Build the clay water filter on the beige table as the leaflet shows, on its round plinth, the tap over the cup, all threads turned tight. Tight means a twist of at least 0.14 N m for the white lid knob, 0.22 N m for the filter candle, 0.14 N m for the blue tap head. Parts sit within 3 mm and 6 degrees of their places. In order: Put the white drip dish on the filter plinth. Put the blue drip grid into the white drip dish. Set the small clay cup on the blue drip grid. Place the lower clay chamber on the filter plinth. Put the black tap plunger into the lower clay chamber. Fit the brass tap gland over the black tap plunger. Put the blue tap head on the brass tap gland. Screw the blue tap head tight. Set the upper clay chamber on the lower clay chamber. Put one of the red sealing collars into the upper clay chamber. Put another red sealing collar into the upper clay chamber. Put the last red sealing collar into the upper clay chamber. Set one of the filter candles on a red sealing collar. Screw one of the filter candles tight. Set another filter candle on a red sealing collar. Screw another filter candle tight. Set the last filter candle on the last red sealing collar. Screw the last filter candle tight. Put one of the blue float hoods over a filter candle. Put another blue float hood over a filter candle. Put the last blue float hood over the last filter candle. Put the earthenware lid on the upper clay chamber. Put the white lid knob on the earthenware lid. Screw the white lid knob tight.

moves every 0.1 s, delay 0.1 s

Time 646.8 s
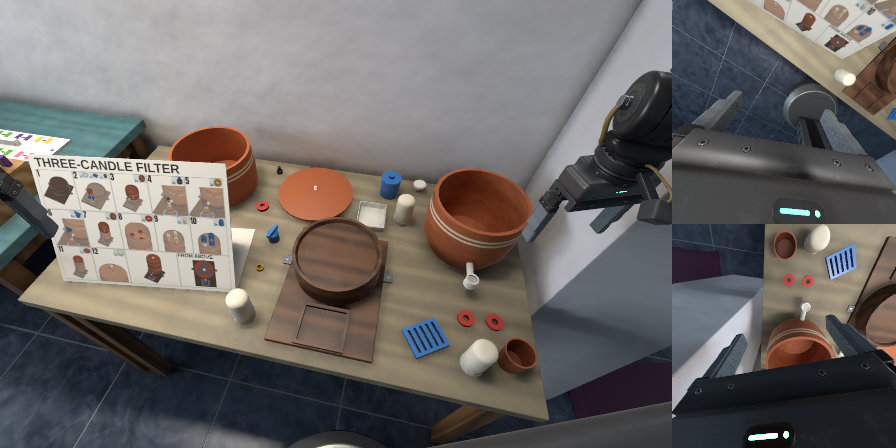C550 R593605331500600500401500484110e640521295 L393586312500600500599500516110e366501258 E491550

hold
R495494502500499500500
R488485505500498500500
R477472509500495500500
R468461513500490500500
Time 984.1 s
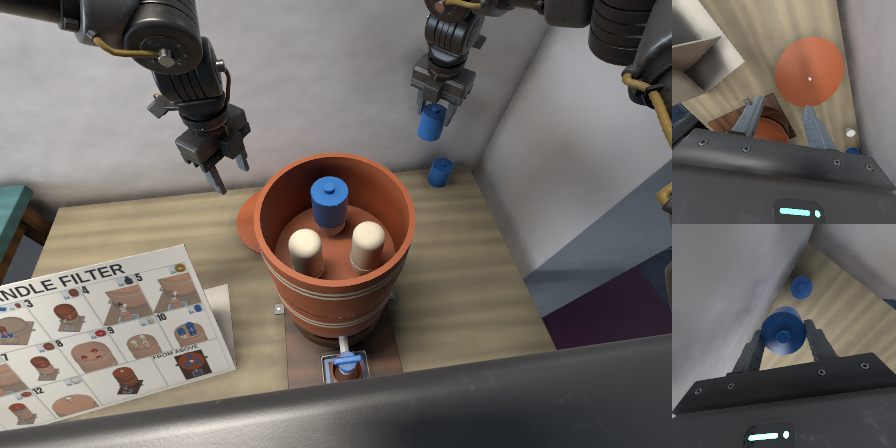C558 R556619399512598516580500440055e579536338 L453618348500600500550500587055e413516312 E493557

R487441481e498449486
R482444474e497448483
R477450467e497451481
R473456461e495454480
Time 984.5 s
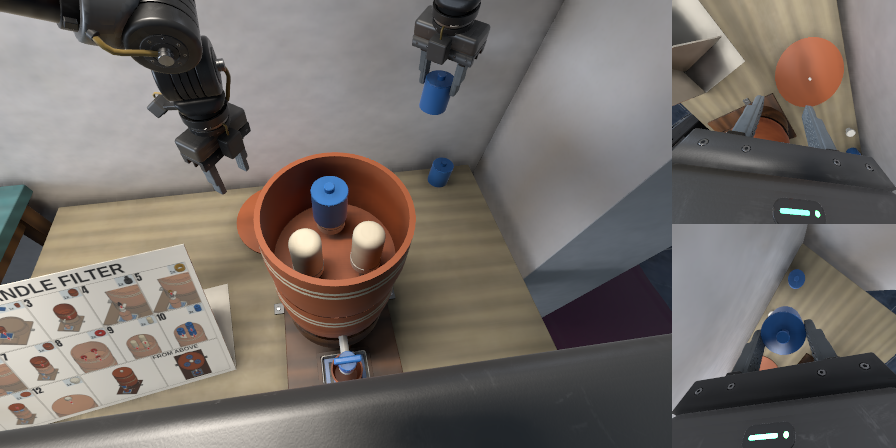C558 R550596391512598517580500440055e579517333 L453618348500600500550500587055e413516312 E493557

R470464456e494459480
R467471453e491463480
R465478451e488468481
R464483448e487474484
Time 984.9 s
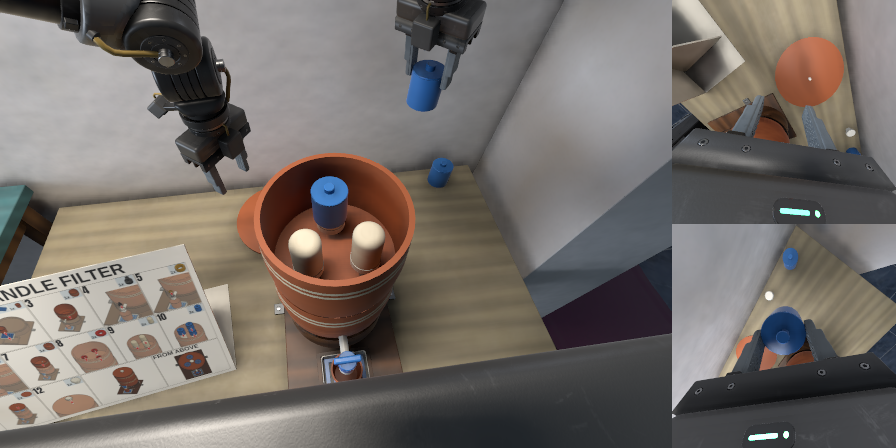C558 R539582373512598517580500440055e577500325 L453618348500600500550500587055e413516312 E493557

R463486447e486479486
R462487447e481476482
R462487447e477476481
R462487447e476479483
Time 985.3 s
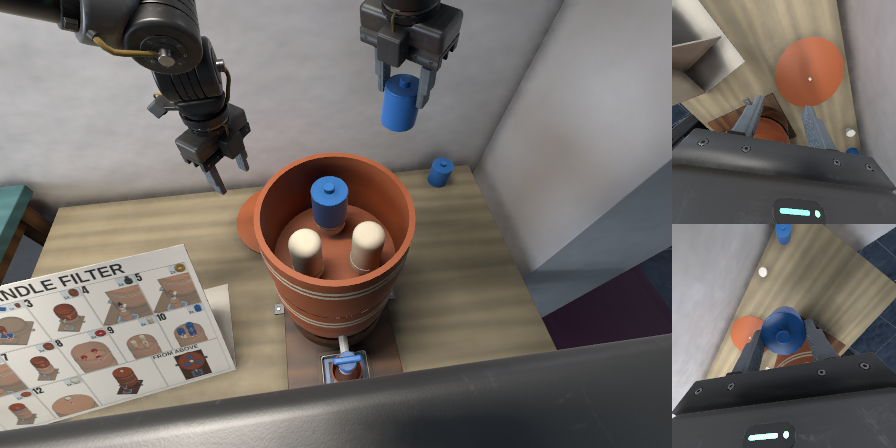C558 R525576352512598517580500440055e571490318 L453618348500600500550500587055e413516312 E493557

R462487447e476483485
R463488447e474486485
R463487448e472487484
R462487448e470488483
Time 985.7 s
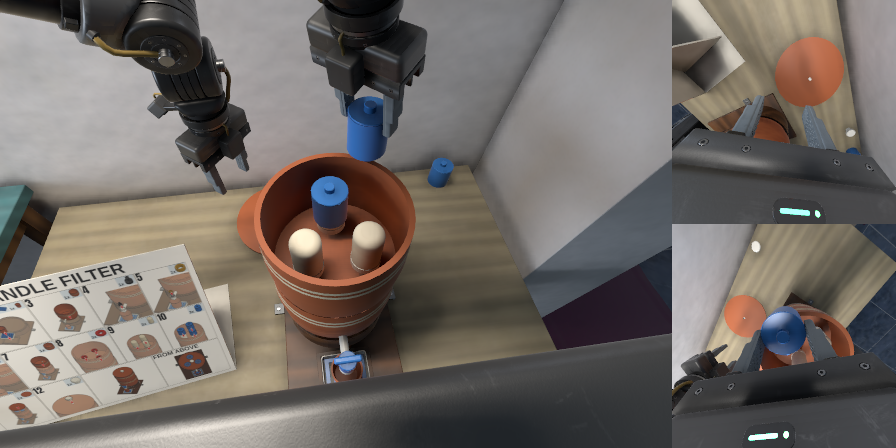C558 R511571332512598517580500440055e562482311 L453618348500600500550500587055e413516312 E493557

R462490447e468489482
R463496447
R468514454
R474531464
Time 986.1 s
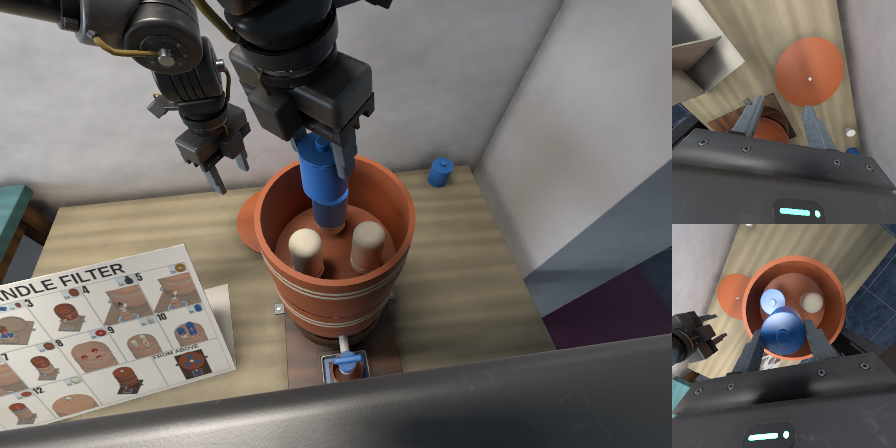C557 R497568311512598517580500440055e549478304 L453618348500600500550500587055e413516312 E493557

R485537480
R493530492499499501500
R499518498
hold
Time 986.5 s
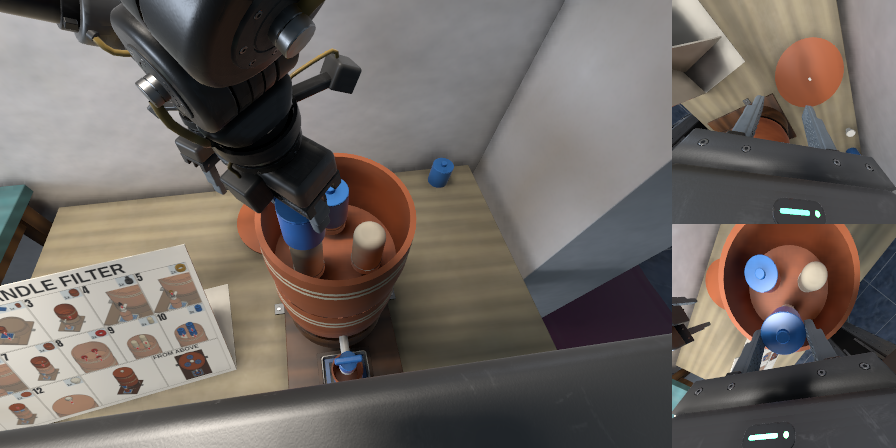C558 R492581303512598516580500441055e538484306 L453618348500600500550500587055e413516312 E493557

hold
hold
hold
hold
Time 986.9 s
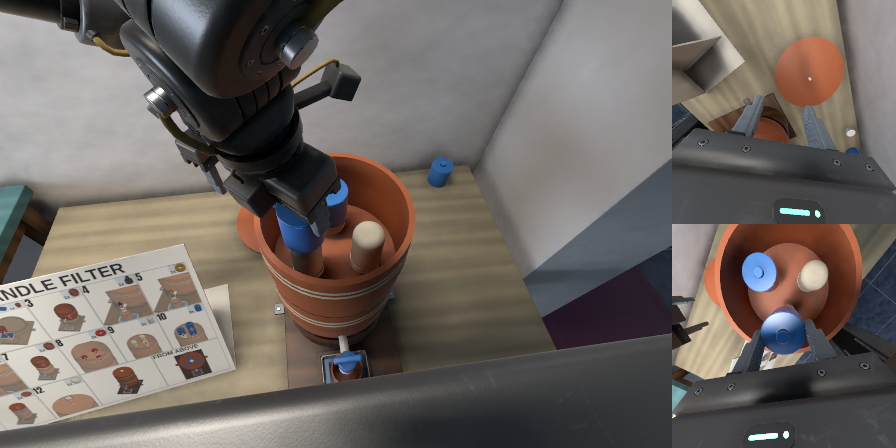C557 R492581304512598516581500441055e537485308 L453618348500600500550500587055e413516312 E493557

hold
hold
R499506499
R499512499
R499517499
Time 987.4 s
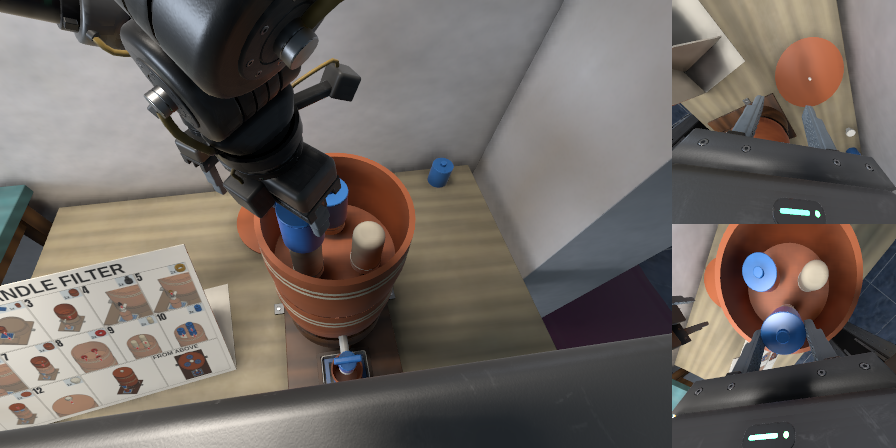C557 R491582304512598516581500441055e537485308 L453618348500600500550500587055e413516312 E493557

R500518500e492509504
R500519500
R500519499
R500518499
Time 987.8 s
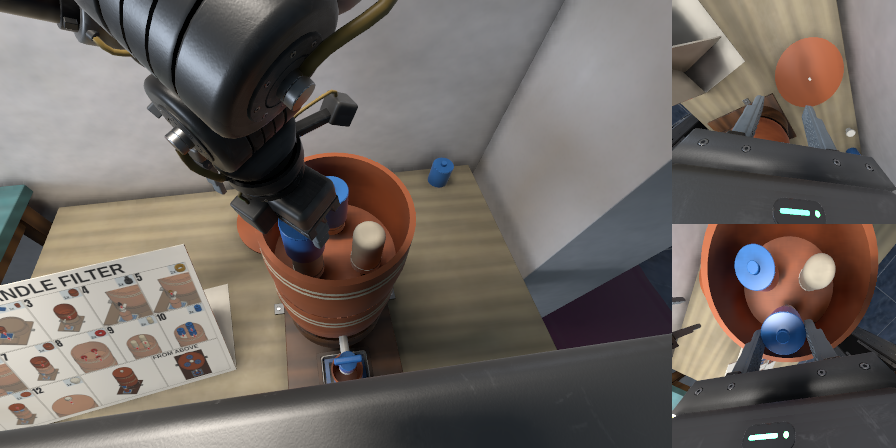C558 R491589303512598516581500441055e534489310 L453618348500600500550500587055e413516312 E493557

R500517500
R500515500
R500511500
R501509499
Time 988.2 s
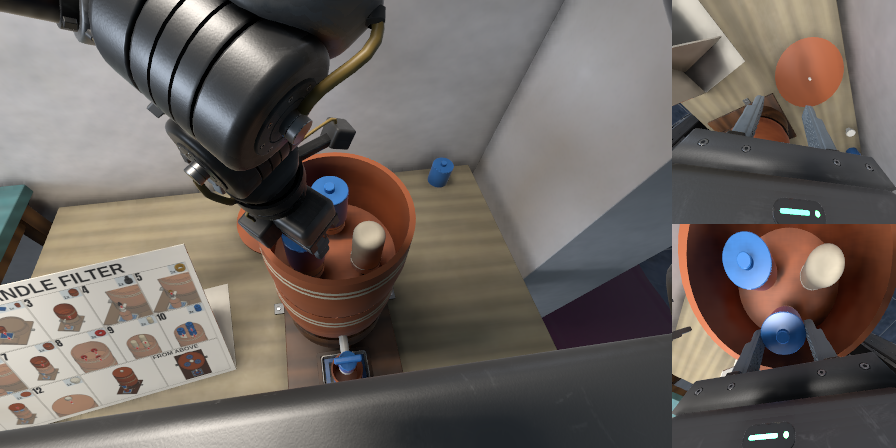C558 R491596303512598516581500441055e531493313 L453618348500600500550500587055e413516312 E493557

R501507500
R500505500
hold
hold
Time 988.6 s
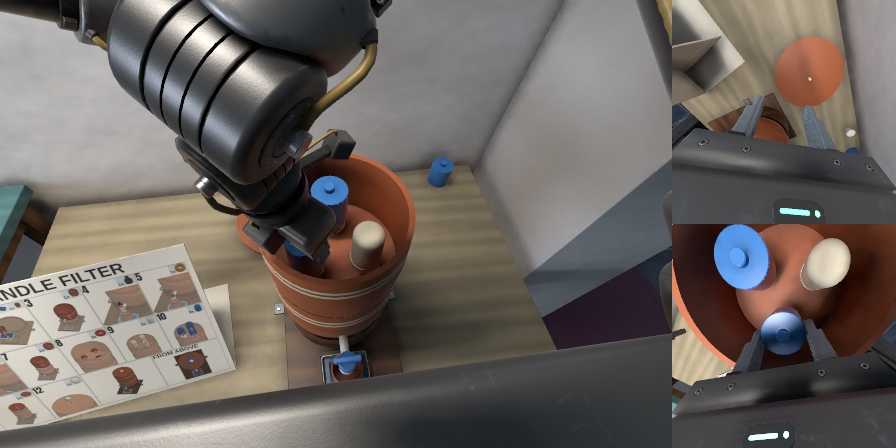C557 R491599303512598516581500441055e529496314 L453618348500600500550500587055e413516312 E493557

hold
R500499499500500500509
hold
hold
hold
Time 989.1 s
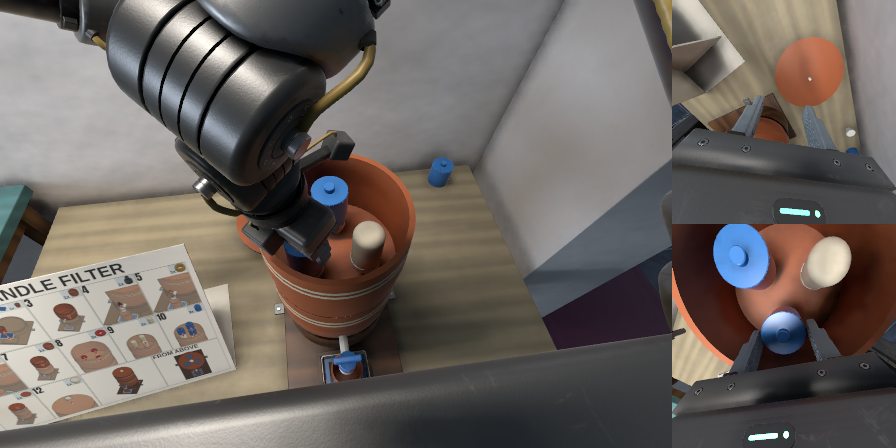C557 R491599303512598516581500441064e529496314 L453618348500600500550500587055e413516312 E493557

hold
hold
R500489500
R501477501
R503463503
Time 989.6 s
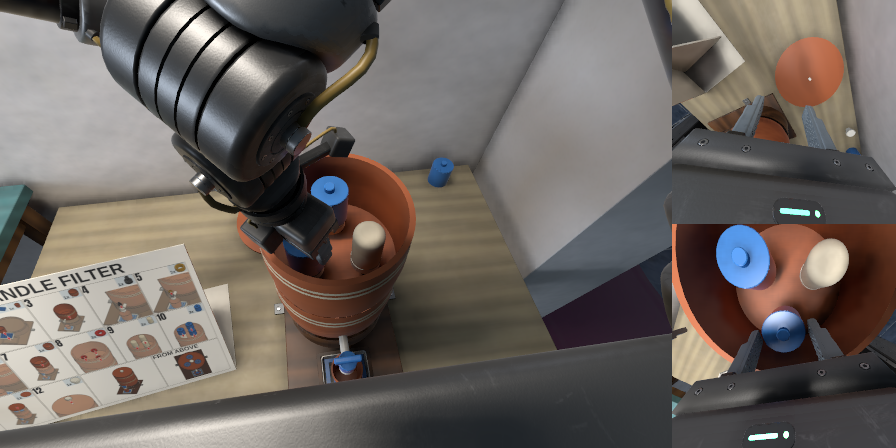C558 R491597303512598516581500441064e530495313 L453618348500600500550500587055e413516312 E493557

R507456507500500500512e525471485
R516457519
R526464531
R535481541
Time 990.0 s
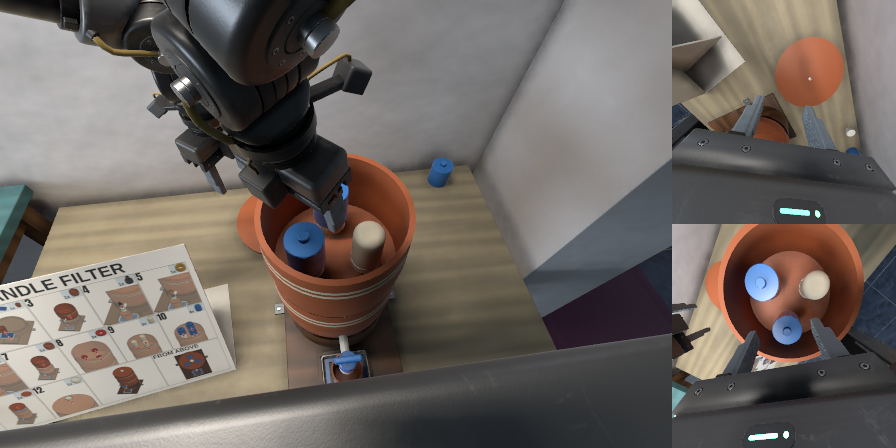C557 R495580309512598516581500441076e540485309 L453618348500600500550500587055e413516313 E493557

R541496547
R542507549
R541509548e537510513
R541509548e535510511
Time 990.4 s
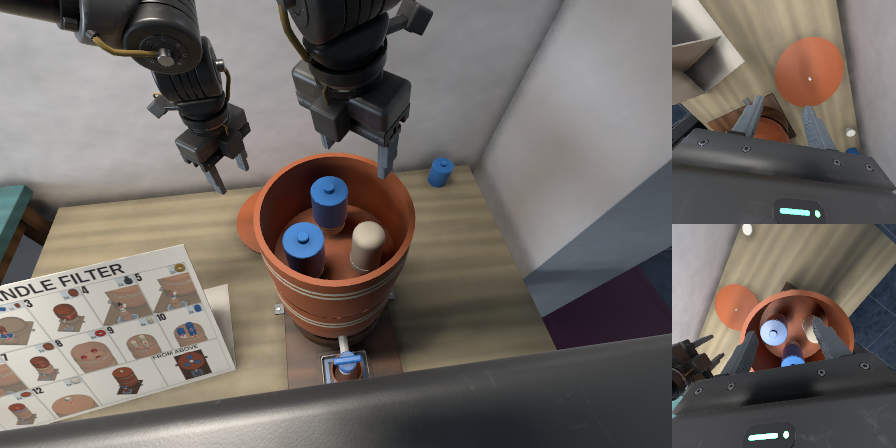C558 R511579327511598515581500441076e558485314 L453618348500600500550500587055e413516312 E493557

R541509548
R542509548
R542510548
R541509549
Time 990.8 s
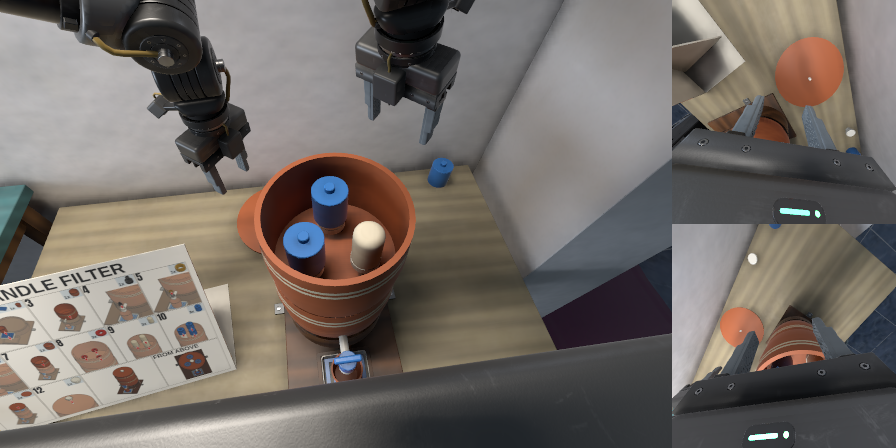C557 R527583346511598515581500441076e572490319 L453618348500600500550500587055e413516312 E493557

R541509548e521513506
R541509548501501499500
R541509548
R540510549
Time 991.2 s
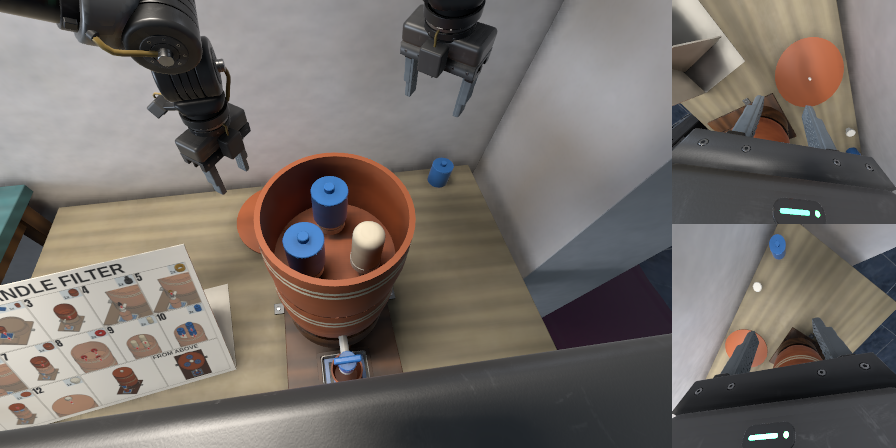C557 R543586365512598515580499440076e582495321 L453618348500600500550500587055e413516312 E493557

R540511549e512523512
R540515548e509526514
R538520546e507532516
R535528543e503536517
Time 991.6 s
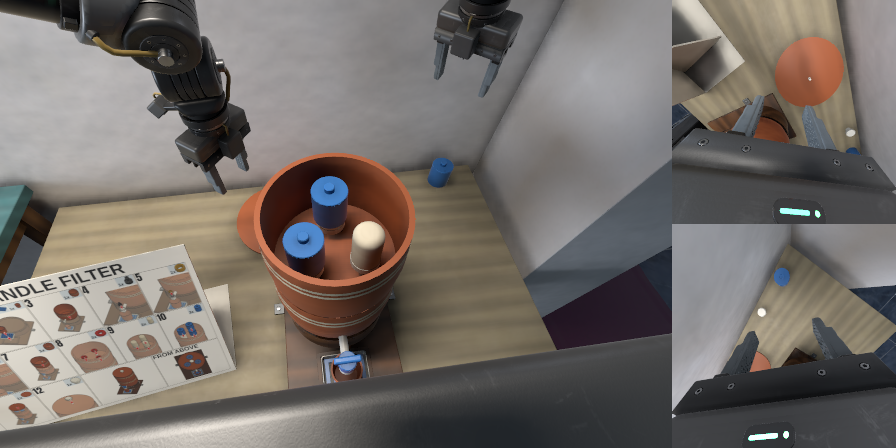C558 R559592384512598515580499440076e587504326 L453618348500600500550500587055e413516312 E493557

R531536539e501542518
R526546533e499545518
R520553525e500549516
R514559518e499551514
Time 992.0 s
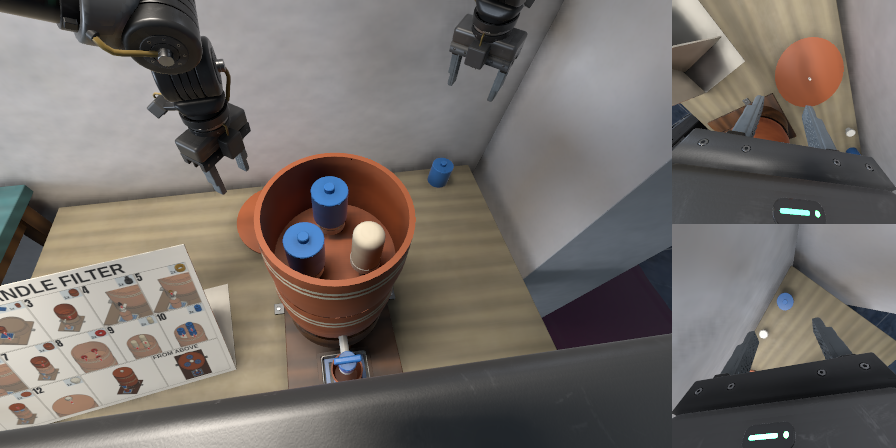C558 R572607399512598515580499440076e587520333 L453618348500600500550500587055e413516312 E493557

R508563511e499551511
R503564506e498548508
R499564502
R498562500
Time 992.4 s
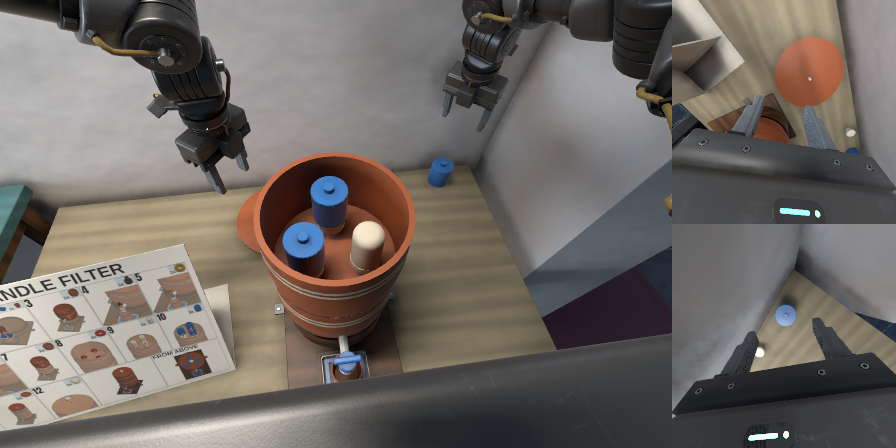C558 R575632403512598515580499440076e586540338 L453618348500600500550500587055e413516312 E493557

R499559500
R499548500
R500534500
R499517500
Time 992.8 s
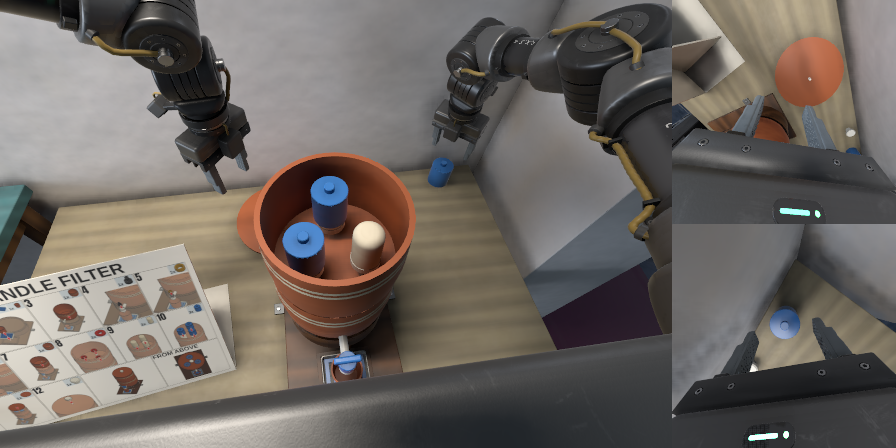C558 R575653403512598515580499440076e583556339 L453618348500600500550500587055e413516312 E493557

R499506499
hold
hold
hold
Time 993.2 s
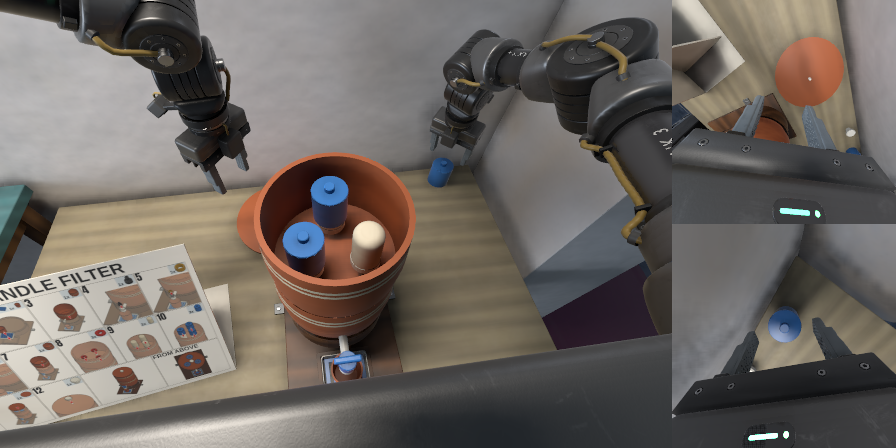C557 R575656403512598516580500440076e582560339 L453618348500600500550500587055e413516312 E493557

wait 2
R499508499
R497516498
R497523498
R498522500
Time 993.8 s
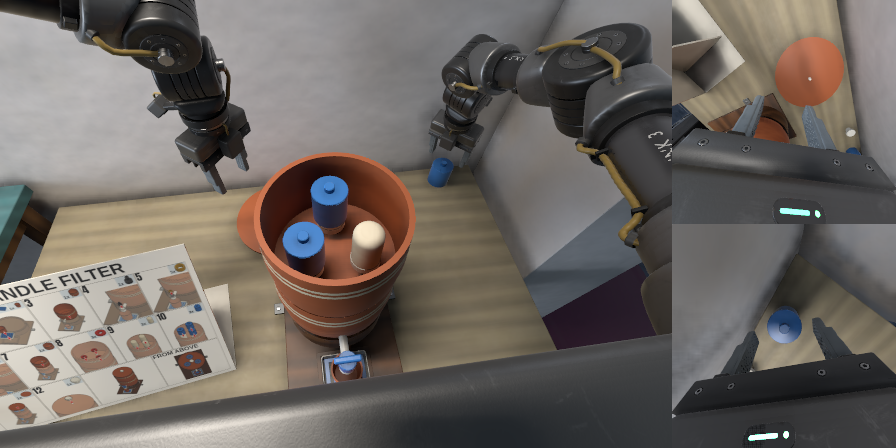C557 R574659402512598516580500440076e581562339 L453618348500600500550500587055e413516312 E493557

R499521500
R500518500
R500511499
hold
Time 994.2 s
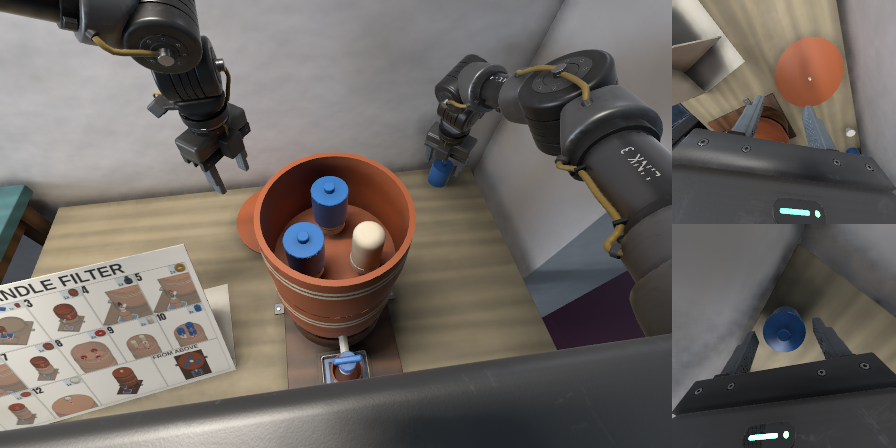C558 R574667402512598516580500440076e577569338 L453618348500600500550500587055e413516312 E493557

R500500500
R500500500500500501476
hold
hold
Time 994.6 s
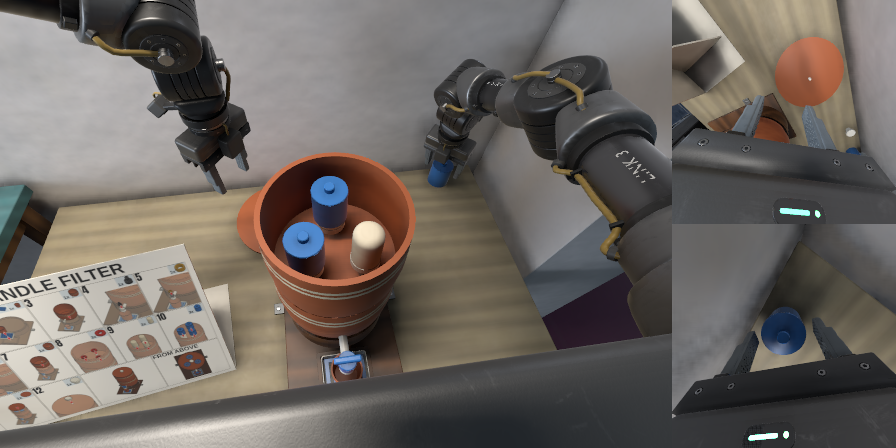C558 R574669402512598516580500440076e576570338 L453618348500600500550500587055e413516312 E493557

hold
hold
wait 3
R500494500
R500487500
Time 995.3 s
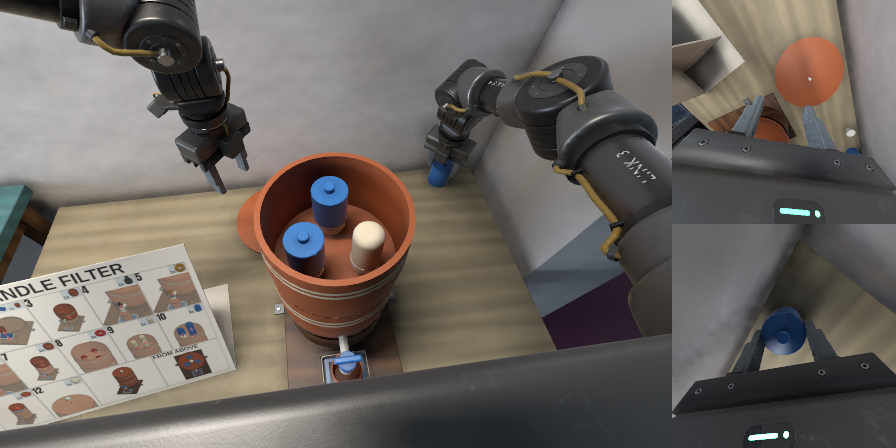C558 R574669402511598516580500440055e577570338 L453618348500600500550500587055e413516312 E493557

R500472500500501500500
R500458499
R500443500500502500500
R500436499499503500500
